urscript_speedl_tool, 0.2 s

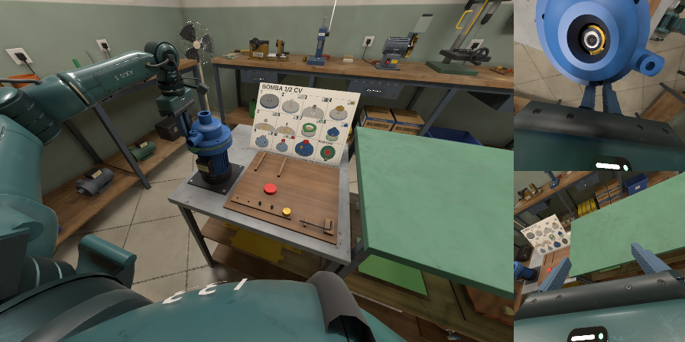R 535 11 -84, 26 50 82, 92 14 -38, 110. L -234 285 506, 1 100 -1, -22 -1 -98, 14. Base. Head 20 42. Camera 494, 0 68 74, 100 0 0

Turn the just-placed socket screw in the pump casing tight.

speedl(in_tool([0.000, 0.000, 0.000, 0.00, 0.00, 0.00]), a=5) # right
rq_move(0) # right
speedl(in_tool([0.002, 0.014, 0.005, 0.02, 0.01, -2.14]), a=5) # left
rq_move(224) # left
set_base([0.000, 0.000, 0.00])
set_head([0.00, 0.00])
